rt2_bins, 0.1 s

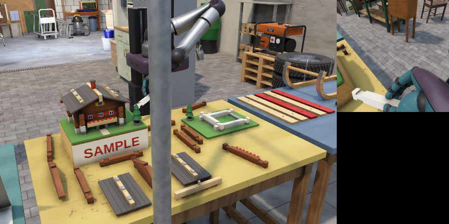R 244 -133 119, 45 -46 -77, -83 -53 -17, 9, tips 17 33 124, 23 55 125, 6 59 126, -10 43 56, -22 41 51. Base. Camera 1541 -727 616, -81 44 -38, 48 88 0

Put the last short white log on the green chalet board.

0 134 145 131 127 129 140 253 128 128 128 128 128 128 128 128 128 128 128 128 128 128 128 128 128 128
